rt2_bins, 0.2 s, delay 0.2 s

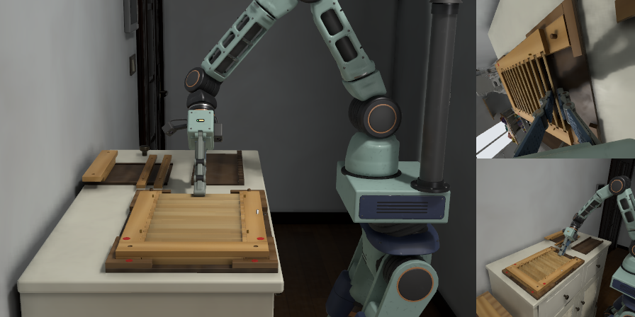R 454 170 31, 0 65 -76, 0 -76 -65, 13. Base. Camera 389 1626 480, -1 -97 -25, -100 1 1

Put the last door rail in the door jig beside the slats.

0 128 123 134 128 128 128 231 128 128 128
